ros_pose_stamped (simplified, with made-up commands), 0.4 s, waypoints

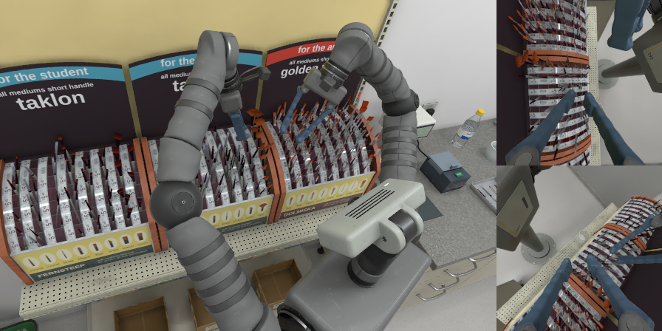R 359 -132 471, 9 52 -85, 83 44 35, 32. L 473 -60 433, -13 -25 -96, -81 58 -4, 19. Camera 0 442 1046, 44 -52 -73, -69 -72 9
right_pose: {position: {x: 0.3589, y: -0.1321, z: 0.4708}, orientation: {x: -0.462, y: -0.844, z: -0.259, w: 0.089}}
right_gripper: {position: 0.0317}
left_pose: {position: {x: 0.4734, y: -0.0596, z: 0.4331}, orientation: {x: 0.450, y: -0.881, z: 0.083, w: 0.117}}
left_gripper: {position: 0.0186}

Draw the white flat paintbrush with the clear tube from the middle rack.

right_pose: {position: {x: 0.3814, y: -0.1184, z: 0.4694}, orientation: {x: -0.579, y: -0.737, z: -0.331, w: 0.112}}
left_pose: {position: {x: 0.5186, y: -0.1091, z: 0.3835}, orientation: {x: 0.572, y: -0.800, z: 0.110, w: 0.146}}
